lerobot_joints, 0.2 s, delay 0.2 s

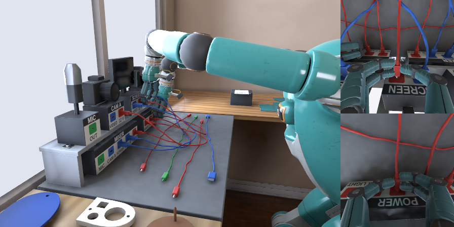R joints 119 59 -89 82 93 -72 -42, 641 -183 31, 19 2 -98, -2 100 2, 7, tips 0 -13 129, 12 12 130, -12 11 131. L joints 129 30 -77 58 92 -89 -35, 640 -24 130, 19 -2 -98, 3 100 -2, 7, tips 0 13 129, 12 -12 130, -12 -11 131. Torso joints 358. Base. Camera 308 833 346, 26 -93 -27, -96 -27 -1
{"right_j1.pos": 118.9, "right_j2.pos": 59.4, "right_j3.pos": -89.3, "right_j4.pos": 82.0, "right_j5.pos": 93.5, "right_j6.pos": -72.4, "right_j7.pos": -42.1, "right_grip.pos": 6, "right_thumb_x.pos": 0.0, "right_thumb_y.pos": -12.7, "right_thumb_z.pos": 129.1, "right_index_x.pos": 11.5, "right_index_y.pos": 11.5, "right_index_z.pos": 130.5, "right_middle_x.pos": -11.5, "right_middle_y.pos": 11.4, "right_middle_z.pos": 130.6, "left_j1.pos": 128.6, "left_j2.pos": 29.6, "left_j3.pos": -77.4, "left_j4.pos": 57.6, "left_j5.pos": 91.8, "left_j6.pos": -88.6, "left_j7.pos": -35.2, "left_grip.pos": 6, "left_thumb_x.pos": 0.0, "left_thumb_y.pos": 12.7, "left_thumb_z.pos": 129.4, "left_index_x.pos": 11.5, "left_index_y.pos": -11.7, "left_index_z.pos": 130.0, "left_middle_x.pos": -11.5, "left_middle_y.pos": -11.3, "left_middle_z.pos": 130.7, "t1.pos": 357.8, "forward.pos": 0.0, "left.pos": 0.0, "turn_left.pos": 0.0}

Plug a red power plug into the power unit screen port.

{"right_j1.pos": 118.3, "right_j2.pos": 57.3, "right_j3.pos": -88.9, "right_j4.pos": 77.2, "right_j5.pos": 93.7, "right_j6.pos": -72.4, "right_j7.pos": -44.8, "right_grip.pos": 0, "right_thumb_x.pos": 0.0, "right_thumb_y.pos": 8.3, "right_thumb_z.pos": 112.9, "right_index_x.pos": 11.5, "right_index_y.pos": -6.4, "right_index_z.pos": 119.1, "right_middle_x.pos": -11.5, "right_middle_y.pos": -7.5, "right_middle_z.pos": 119.1, "left_j1.pos": 128.4, "left_j2.pos": 27.1, "left_j3.pos": -77.4, "left_j4.pos": 51.2, "left_j5.pos": 91.4, "left_j6.pos": -88.2, "left_j7.pos": -39.1, "left_grip.pos": 0, "left_thumb_x.pos": 0.0, "left_thumb_y.pos": -7.4, "left_thumb_z.pos": 114.4, "left_index_x.pos": 11.5, "left_index_y.pos": 7.2, "left_index_z.pos": 117.0, "left_middle_x.pos": -11.5, "left_middle_y.pos": 6.8, "left_middle_z.pos": 119.2, "t1.pos": 357.8, "forward.pos": -0.3, "left.pos": 0.0, "turn_left.pos": 0.0}
